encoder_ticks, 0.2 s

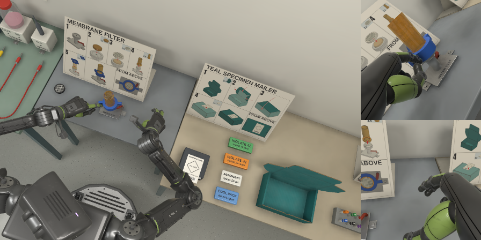R joints 49 35 -42 122 32 -94 91, 511 -114 162, 22 46 -86, 89 -45 -1, 80, tips 15 -1 124, 24 95 126, 6 94 125, -10 40 66, -21 39 60. L joints 44 61 -62 118 40 -32 31, 485 157 57, 30 -22 -93, -75 55 -37, 0, tips 33 -78 94, 30 -110 121, 6 -40 64, -10 -37 59, -22 -37 55. Torso joints 376. Base. Camera 89 -236 1453, 34 -1 -94, 31 -94 13
2607,2445,1571,3435,2406,978,3087,80,15,-1,124,24,95,126,6,94,125,-10,40,66,-21,39,60,2554,2747,1337,3396,2499,1679,2399,0,33,-78,94,30,-110,121,6,-40,64,-10,-37,59,-22,-37,55,376,0,0,2048

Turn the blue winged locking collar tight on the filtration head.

2607,2445,1571,3437,2406,977,3087,80,15,-1,124,24,95,126,6,94,125,-10,40,66,-21,39,60,2588,2753,1313,3358,2571,1711,2336,0,33,-78,94,28,-109,121,6,-40,64,-10,-38,60,-22,-38,54,375,0,0,2048
